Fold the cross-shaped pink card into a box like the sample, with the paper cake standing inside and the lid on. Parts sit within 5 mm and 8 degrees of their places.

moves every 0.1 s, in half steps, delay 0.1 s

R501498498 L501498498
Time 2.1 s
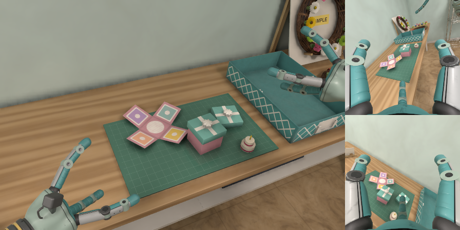C543 R573588388427507568568516572142t500418647i571541647m429541647e664634337 L474624329565507575575481437142t500582647i571459647m429459647e429660227

B504500500
B515500499
B528500498
R495502509 B540500498
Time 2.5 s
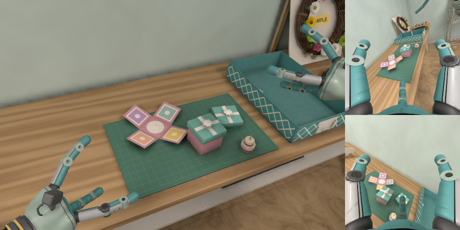C543 R572588390427507568568516571142t500418647i571541647m429541647e663634340 L473624331566507575575481436142t500582647i571459647m429459647e428660230

B547500498
B548501498
B543501498
B534500498
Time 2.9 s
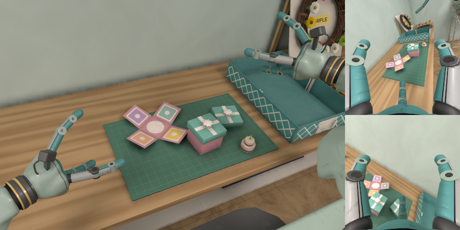C543 R565589408427508568568517571142t500418647i571541647m429541647e656634356 L465625350566507575575480436142t500582647i571459647m429459647e420660248

B522500499
hold
hold
hold
